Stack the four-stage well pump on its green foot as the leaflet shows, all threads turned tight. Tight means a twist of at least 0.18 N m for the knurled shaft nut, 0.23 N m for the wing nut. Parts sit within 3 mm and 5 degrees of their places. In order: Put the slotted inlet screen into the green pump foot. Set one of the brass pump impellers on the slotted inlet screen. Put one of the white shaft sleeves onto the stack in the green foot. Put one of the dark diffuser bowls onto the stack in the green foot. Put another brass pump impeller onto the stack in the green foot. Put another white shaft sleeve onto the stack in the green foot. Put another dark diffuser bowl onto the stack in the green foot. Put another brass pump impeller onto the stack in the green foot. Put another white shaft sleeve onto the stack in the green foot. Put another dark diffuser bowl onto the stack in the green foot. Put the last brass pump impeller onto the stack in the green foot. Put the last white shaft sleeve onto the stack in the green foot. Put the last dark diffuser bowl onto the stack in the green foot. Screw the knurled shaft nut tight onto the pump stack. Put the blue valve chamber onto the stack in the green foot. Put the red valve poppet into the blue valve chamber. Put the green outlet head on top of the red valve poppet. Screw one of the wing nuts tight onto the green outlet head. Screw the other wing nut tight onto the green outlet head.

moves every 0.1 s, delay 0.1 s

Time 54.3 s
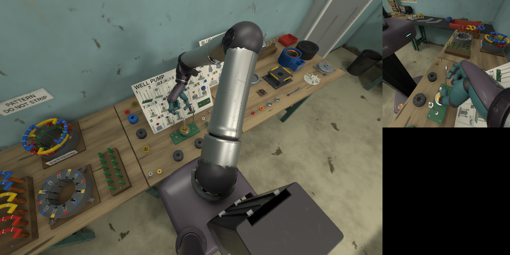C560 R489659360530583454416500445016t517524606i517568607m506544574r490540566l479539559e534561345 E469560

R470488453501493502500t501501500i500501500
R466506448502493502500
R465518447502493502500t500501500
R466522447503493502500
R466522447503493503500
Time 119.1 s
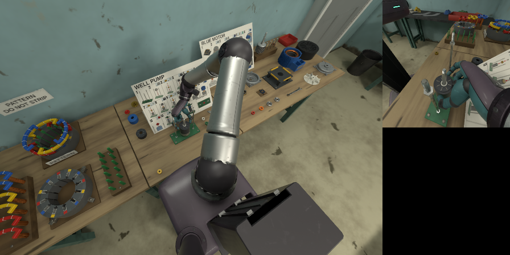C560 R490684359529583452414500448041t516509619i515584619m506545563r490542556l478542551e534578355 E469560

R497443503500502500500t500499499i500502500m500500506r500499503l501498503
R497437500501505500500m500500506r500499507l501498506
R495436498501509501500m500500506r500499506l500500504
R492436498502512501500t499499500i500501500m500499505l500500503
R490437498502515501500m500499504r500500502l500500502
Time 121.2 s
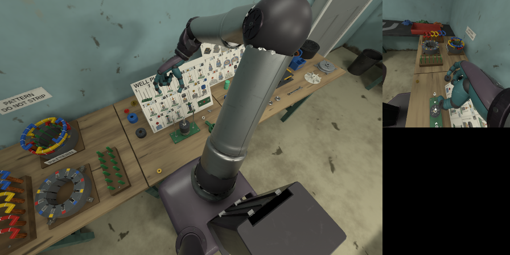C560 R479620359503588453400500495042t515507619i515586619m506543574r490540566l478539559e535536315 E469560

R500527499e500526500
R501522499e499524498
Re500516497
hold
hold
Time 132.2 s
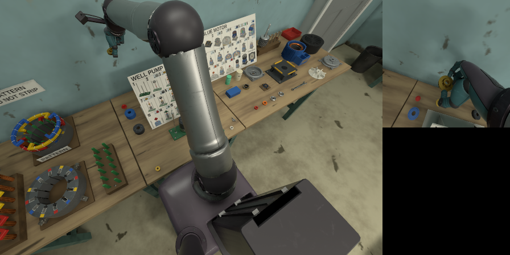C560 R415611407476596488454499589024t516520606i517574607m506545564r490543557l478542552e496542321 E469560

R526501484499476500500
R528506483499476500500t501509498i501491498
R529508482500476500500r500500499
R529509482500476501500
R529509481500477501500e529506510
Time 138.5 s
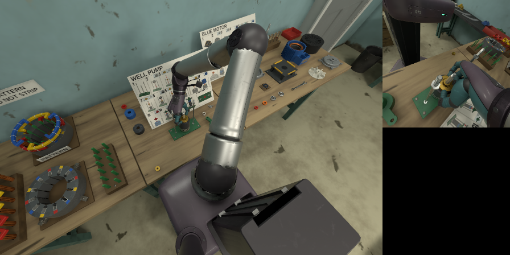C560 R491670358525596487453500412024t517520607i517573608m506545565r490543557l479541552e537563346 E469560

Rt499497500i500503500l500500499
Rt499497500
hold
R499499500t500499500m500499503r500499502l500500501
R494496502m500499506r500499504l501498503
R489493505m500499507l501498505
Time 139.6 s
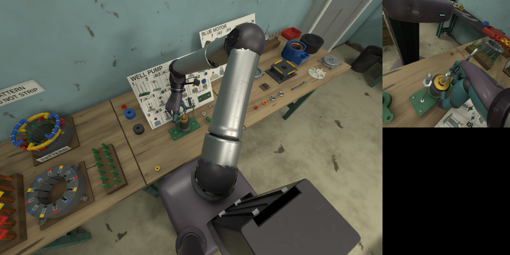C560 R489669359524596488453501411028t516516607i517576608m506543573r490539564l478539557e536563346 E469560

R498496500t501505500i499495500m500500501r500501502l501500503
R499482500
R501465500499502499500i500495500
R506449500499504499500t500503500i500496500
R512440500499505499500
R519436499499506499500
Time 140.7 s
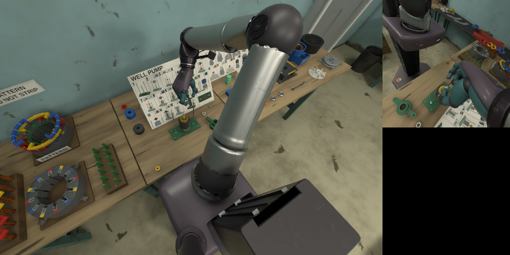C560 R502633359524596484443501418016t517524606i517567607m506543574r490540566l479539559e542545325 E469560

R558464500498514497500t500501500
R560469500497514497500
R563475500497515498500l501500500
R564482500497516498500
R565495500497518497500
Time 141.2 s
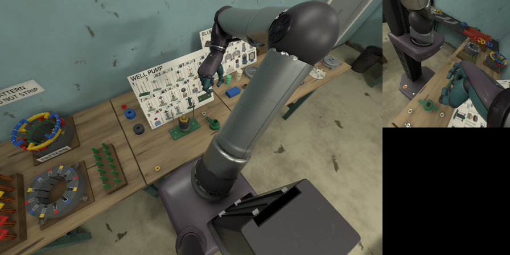C560 R527618360523594476427500432014t517526606i517568607m506543575r490540566l478539560e547539313 E469560

R563509501497519497500
R554528501497518497500e528517506
R543544500497516498500
R528556500497513498500
R517562500498511499500
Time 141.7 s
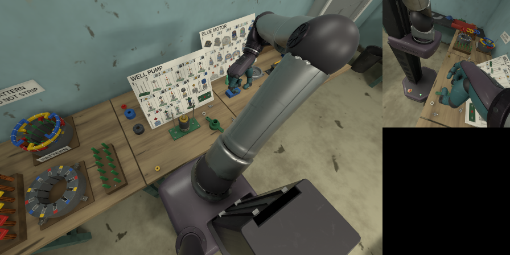C560 R551622360518592467412500452014t517526606i517568607m506543575r490540566l479539560e557544313 E469560

R507565500499509499500
R503566499499508499500
R500566499499507499500
R500566499500507499500
R500565500500507499500
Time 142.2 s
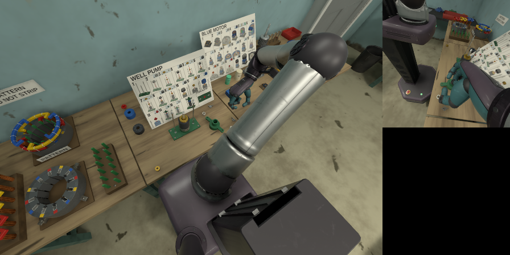C560 R557653360513591460405500468014t517526606i517568607m506543575r490540566l479539560e567557322 E469560

R500564500500507500500
R500559500500506500500
R500552499500505500500
R500540499500504499500
R499529499500503499500
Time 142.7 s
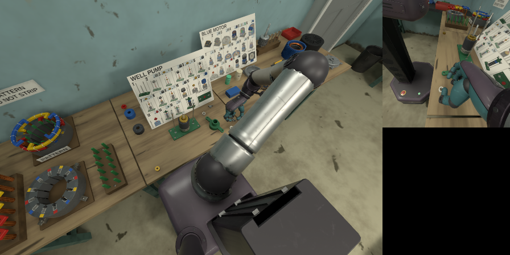C560 R557680360510590457402500478014t517526606i517568607m506543575r490540566l479539560e573572331 E469560

R500516499
R500507499501501500500
hold
hold
hold
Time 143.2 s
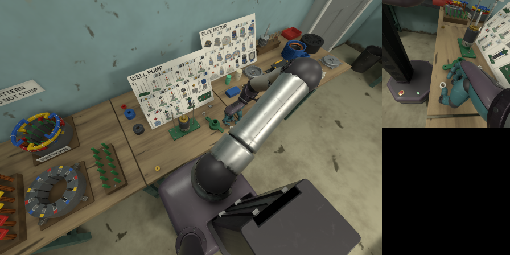C560 R557688360509590457402501481014t517526606i517568607m506543575r490540566l479539560e575578333 E469560

hold
R499499499
hold
hold
R499499499
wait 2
R499508495
R500516492499500500500
R500520492
R500517495
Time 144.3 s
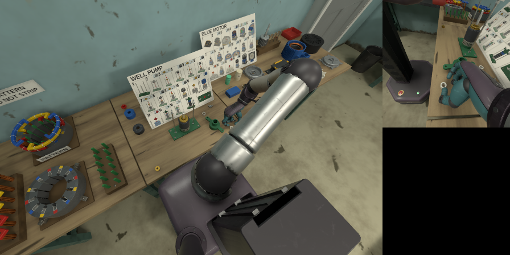C560 R557691359509590457402500481014t517526606i517568607m506543575r490540566l479539560e575579333 E469560

R500510498
hold
R500501499
R499500499
hold
Rt500505500i500496500
hold
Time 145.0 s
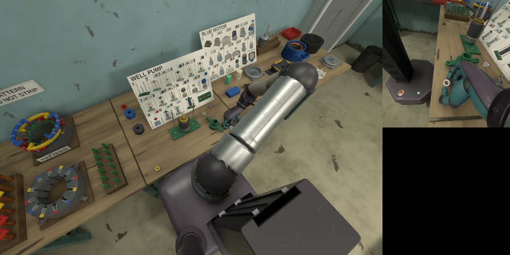C560 R557696358509590457402500481014t517526606i517568607m506543575r490540566l479539560e576582334 E469560

Ri500495500
Ri500495500
Rt500501500
Rt500502500i500495500
Rt500499499i500499499m500500499
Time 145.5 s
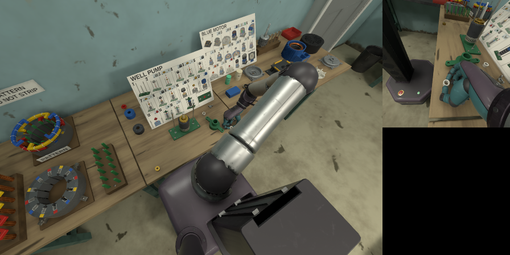C560 R557696358509590457402500481007t517531607i518562608m506543575r490540566l479539560e576582334 E469560

Rt501502498i501497498m500500498r500500499l500500498
Rt501504497i501496497m500500497r500500497l500500497
Rm500500497l501500497
R500497499t500505499i501494498m500500497r500500497l501500497
R499484499m500500497r500500497
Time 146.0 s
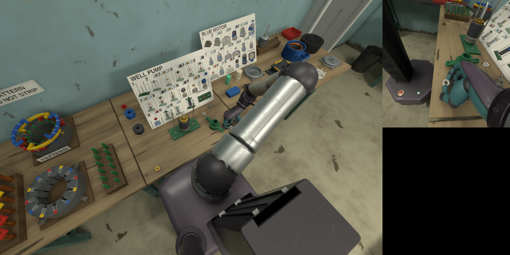C560 R557696358509590457402500481005t518532605i518561607m506543572r490540563l479539557e576582334 E469560

R496467499m500500497l500500498
R491452499t500505497i501493497m500500497r500500497l500500498
R486444499500499500500t500506497m500500497l500500498
R479441499500498501500i501492497m500500497r500501497l500501498
R473442499t500507497i501491496m500500497l500501498
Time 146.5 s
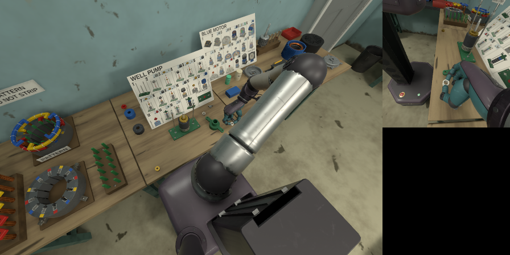C560 R554681358509590457402500480004t518532606i518560608m506543567r490540559l479539554e573571330 E469560

R466445498500497500500t501507497r500501498
R461449498500497500500m500501498r500501498l500501499e479468486
R456452498500496500500l500501499
R454455498499496500500m500501499r499501499
R451458498499496500500
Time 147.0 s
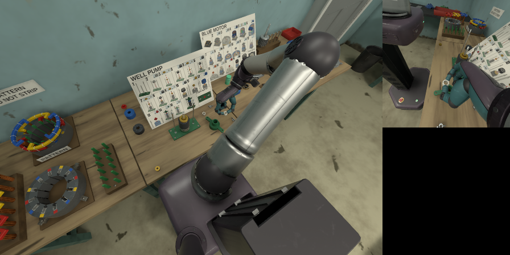C560 R542659358511590458403500477005t518532607i518560608m506544564r490541557l478541552e564555323 E469560

R448461499499495500500
R447464499500495501500
R445467498500495501500
R443472498500495501500
R441480498500495500500
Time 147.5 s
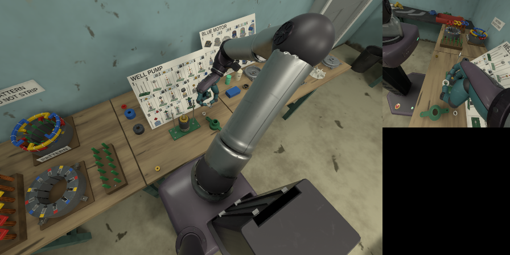C560 R517640358514590458405500469005t518532607i518560608m506545563r490542556l478541551e552546321 E469560

R444500498500495500500
R450519498500496500500
R465534498500497501500
R479539499
R491535499
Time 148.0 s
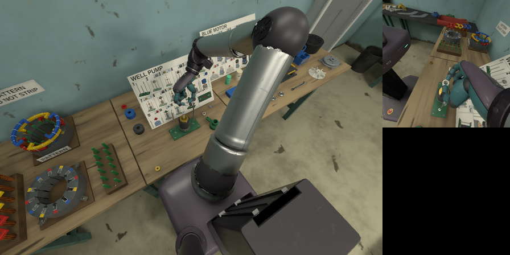C560 R494642357517590459408500462005t518532607i518560608m506545563r490542556l478541551e544548328 E469560

R497527499
R499516499
hold
hold
hold
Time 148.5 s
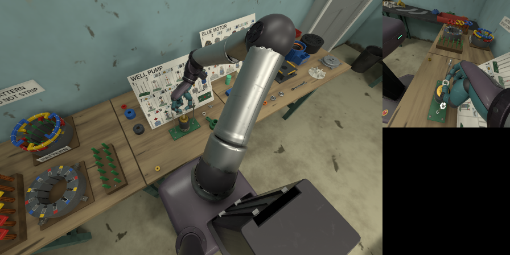C560 R492653357517590459408500461005t518532607i518560608m506545563r490542556l478541551e544553334 E469560

hold
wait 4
R500507499
R499515499500499499500
R499524499
R500527500
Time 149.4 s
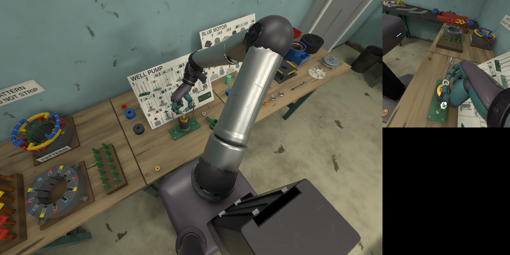C560 R491655357517590459408500461005t518532607i518560608m506545563r490542556l478541551e544554336 E469560

R500527499
R501524499
R500515499
R500507499
hold
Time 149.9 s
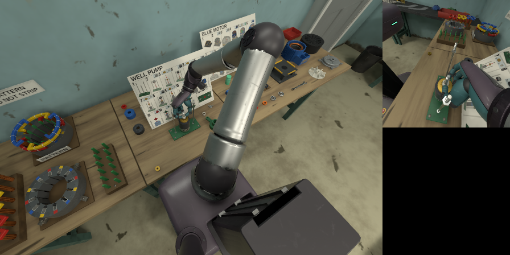C560 R491666357518590459408500461005t518532607i518560608m506545563r490542556l478541551e545561341 E469560

hold
Rt500504498i501495498
Rt499500500i500499500
Rt500498500i500502500
R500499499t500495500i500504500
Rt499489499i499512499m500499503r500499502l500500502
R500499499t498481505i497522505m500500506r501497503l500499504
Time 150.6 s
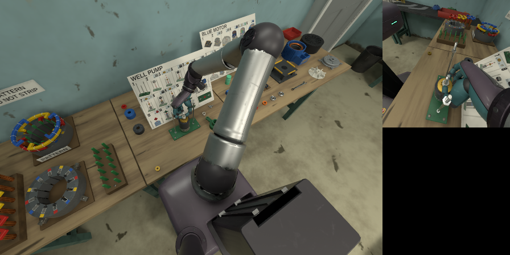C560 R491666357518590460408500461008t518530607i518562608m506545563r490542556l478541551e545561341 E469560

Rt497482511i497521511m500500506r500499506l500499503
Rt497483512m500500506l501498505
Rt498484507m500499505r500500503l501500503
Rt498484503m500499504r500500502l500500503
R500494505t497485500r500500502l500500502
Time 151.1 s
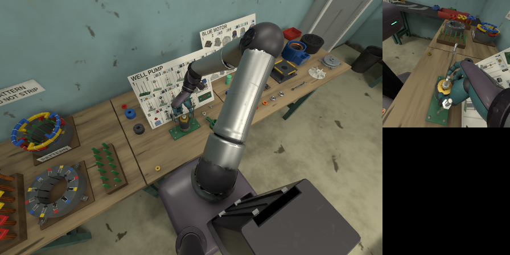C560 R491666357518590459408500461036t517514619i515586619m506544572r490540562l478539557e545561342 E469560

R496486510501499500500t494486499r500500502
R488479512501494500500t495488497m500500501r500500502
R476479506501487501500r500500502l501500501
R466481498501481501500t502505499
R461484494502478501500t503508501
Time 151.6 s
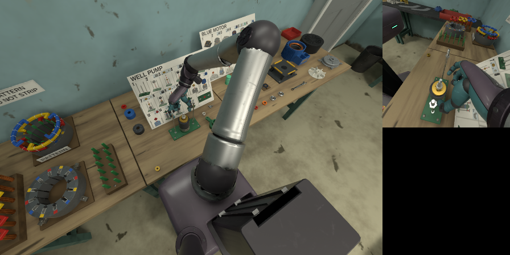C560 R487661360520590462411500455051t512499618i515586619m506543574r490540565l478539559e541560342 E469560

R460485494502478501500
R461486494502478502500
R461487494502478502500t501501500
R461487494502477502500
R461488494501477502500
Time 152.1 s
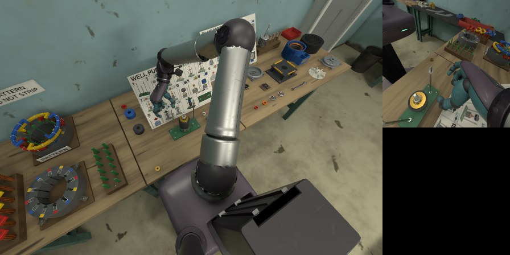C560 R470654359529592472431500428043t515507619i515586619m506543574r490540566l479539560e527561346 E469560

R461488494501478502500
R462488494501478502500
R462487493501478502500
R463488493501477502500
R464490494501477502500
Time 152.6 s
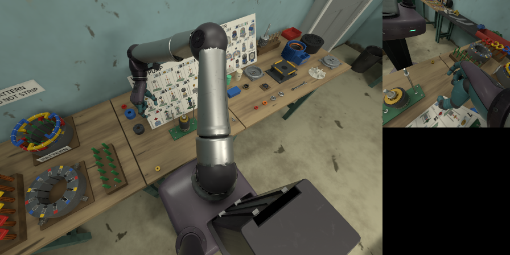C560 R453649357534593485460500408042t515507619i515586619m506543574r490540566l479539560e511565349 E469560

R466494494501478502500
R469498495500478503500
R473503495500478503500
R476507496500477503500
R479512496500477502500
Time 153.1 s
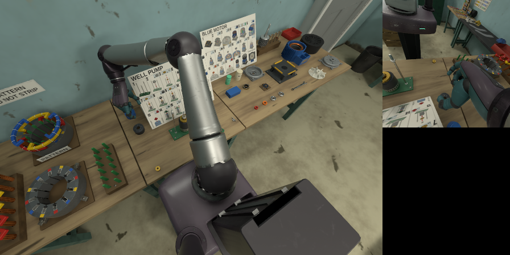C560 R438647355533594497493500400042t515507619i515586619m506543574r490540566l479539560e495571349 E469560

R481516496500478502500
R485521497500478502500
R488526497500478503500
R491530498500477503500
R494535498499477502500
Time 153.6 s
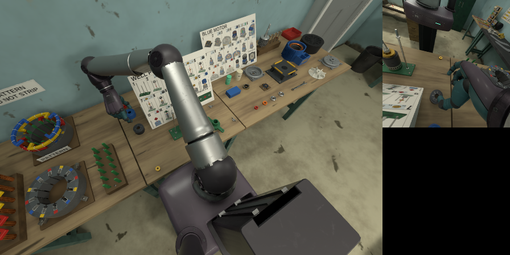C560 R430654354530595507524500403042t515507619i515586619m506543574r490540566l479539560e482579348 E469560

R497539498499477502500
R500543498499478502500
R501543498499479503500
R502540499499481502500e490521501
R502532499499484502500
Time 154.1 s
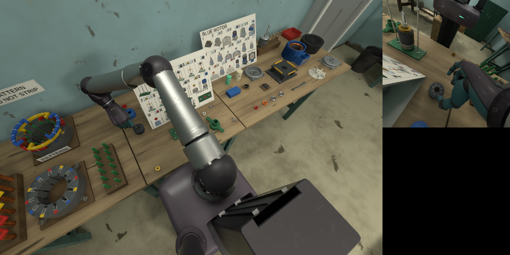C560 R427673354522596515559499419042t515507619i515586619m506543574r490540566l479539560e474588348 E469560

R502525499499488501500
R502515500500492501500
R501508500
R501502500
hold
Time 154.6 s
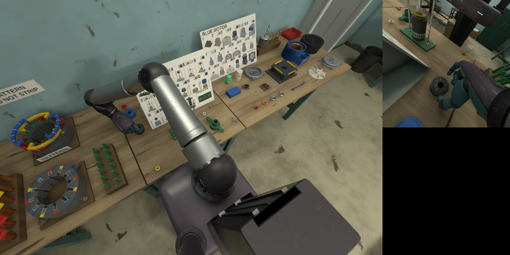C560 R427683354517597517572500430042t515507619i515586619m506543574r490540566l479539560e472593348 E469560

hold
hold
hold
R502499500
R503499500
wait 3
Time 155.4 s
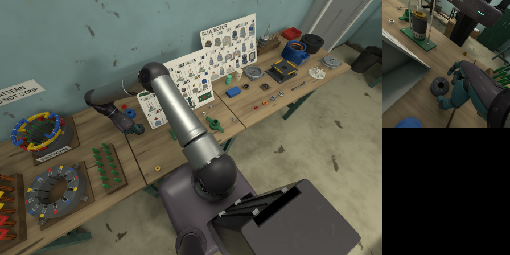C560 R428684354517597518572500431042t515507619i515586619m506543574r490540566l479539560e472593348 E469560

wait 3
R503509502
R504519504
R505523504499500501500
R503519502
R502511501
hold
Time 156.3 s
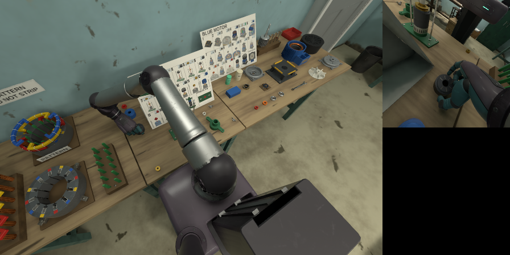C560 R429690355517597517572500431042t515507619i515586619m506543574r490540566l479539560e472597349 E469560

hold
hold
Rt500503497i500495494
Rt500505492i500495492
Ri501496492
Rt500504493i501496494
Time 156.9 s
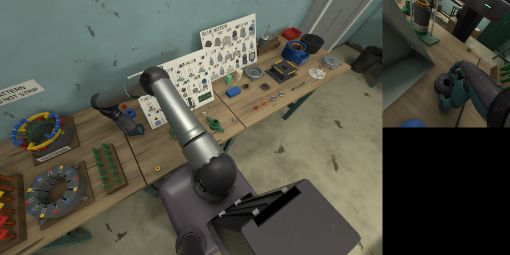C560 R429692355516597517572500431037t515510615i515582614m506543574r490540566l479539560e471598349 E469560

Rt500503502i500496501m500500499r500500499
Rt500507504i500492502m500500497r500500497l500500497
Rt501511503i501489501
Rt501512500m500500497r500500497
R501497500t501513497i502489497m500500497r500500497l501501498
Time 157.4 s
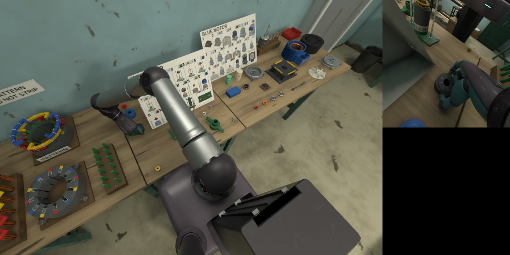C560 R429692355516597517572500431034t515512615i515579613m506543572r490540563l479540557e472597349 E469560

R501483500t501512497m500500497l501501498
R502467500m500500497r500500497l501501498
R505450500501502500500m500500497r500500497l500500498
R511442500500504500500e520465501
R519440501500507500500i501490497m500500497r500501497l500500498e528462502
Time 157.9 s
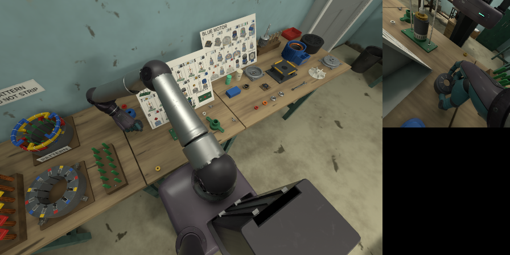C560 R429683355517597517572500430034t515512614i516579612m506543567r490540560l479541554e474591348 E469560

R529443501500510500500e535462503
R538448502500514500500
R546453501500517499500m500501498r500501499l500501498
R551458502499519499500
R553461502499520499500
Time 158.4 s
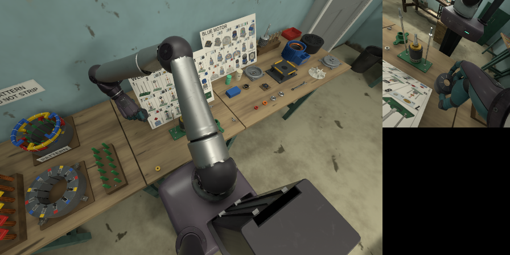C560 R444656356519597514557501418034t515513613i515579612m506544564r490541557l478541551e490573349 E469560

R554462502499521500500m500501499r499502499
R554462502500521500500
R554462502500521500500
R554463502500520500500
R553464502499521500500
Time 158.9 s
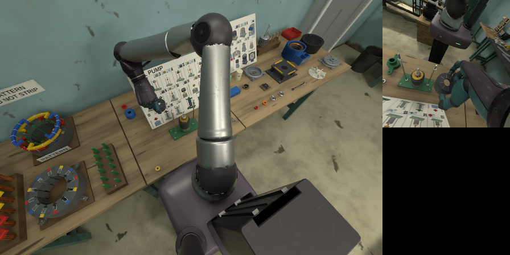C560 R465641357522597508531501405034t515513613i515579612m506545562r490543556l478542551e514556343 E469560

R552466502499521499500
R547475502499522499500
R540487502499522499500
R530503501500522500500
R521516501500522500500
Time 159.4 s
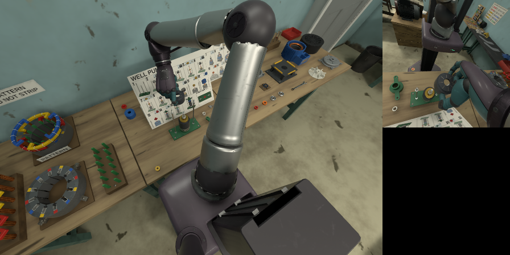C560 R488628358524597499496500400034t515513613i515579612m506545562r490543556l478542551e530546331 E469560

R512529500500522500500
R506536500500522500500
R502538500500520500500
R501535500500518500500
R501528499500514500500
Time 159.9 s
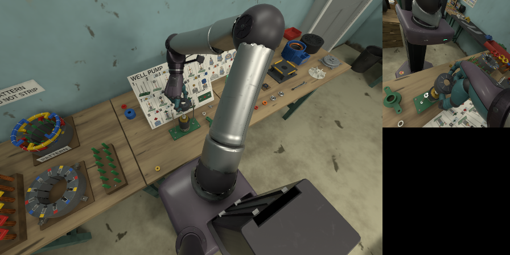C560 R492641358523597491466500406034t515513613i515579612m506545562r490543556l478542551e535548332 E469560

R501520499500510500500
R500511499
hold
hold
hold
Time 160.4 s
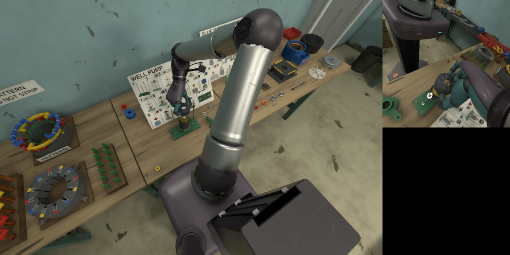C560 R492649358521597488453499412034t515513613i515579612m506545562r490543556l478542551e537551335 E469560

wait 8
R499513498501501500500
R498528498
R498539498
R499540499
R500533499
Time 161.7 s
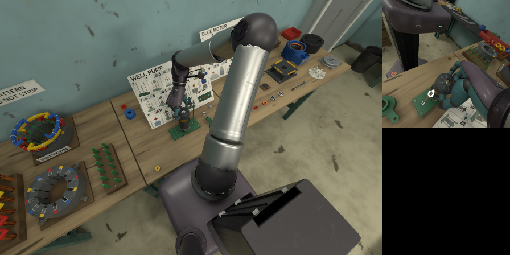C560 R491659358521597488452500412034t515513613i515579612m506545562r490543556l478542551e537554338 E469560

R500524499
R501513499
hold
hold
hold
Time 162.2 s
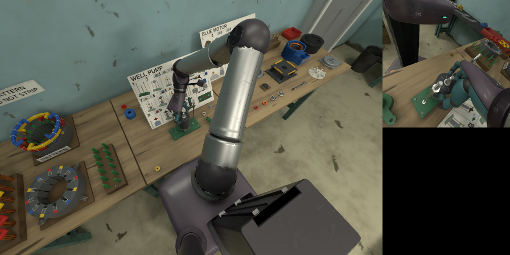C560 R491667357521597488452500412034t515513613i515579611m506545562r490543556l478542551e537560343 E469560

Rt501506499i501495499
R500499500t501500500i500499500
Rt500499503i500502504
Rt499496507i500503507
Ri500503506
hold
Rt500499500i500502502m500499505r500498504l500499504
Ri500502501m500498507r500499504l500499503
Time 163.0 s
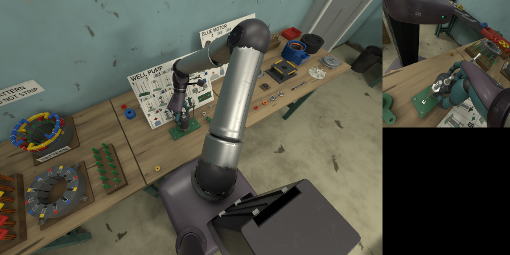C560 R491667358521597489452500412041t515508620i515584618m506545562r490543556l478542551e537560343 E469560

R497495501t500499498m500499508r500498507l501498506
R491486504m500500506r500500504l500500503
R489472505m500500505r500500503l500500503
R493457503r500500502l500500502
R497445500r500500502
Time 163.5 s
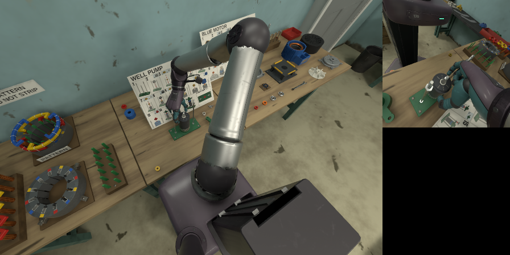C560 R489663359521597489452500412042t515507618i515586619m506544572r490541563l478540557e536558342 E469560

R496436497i499504499
R498436498r500500501l501500501
R500437499r500499501
R500441499
R501447499r500499501l500499501
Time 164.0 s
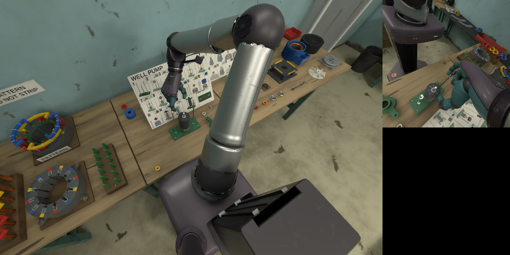C560 R488637359521597489453500412043t515507618i515587619m506543574r490541565l479540559e535546330 E469560

R501461499
R501478499
hold
hold
hold
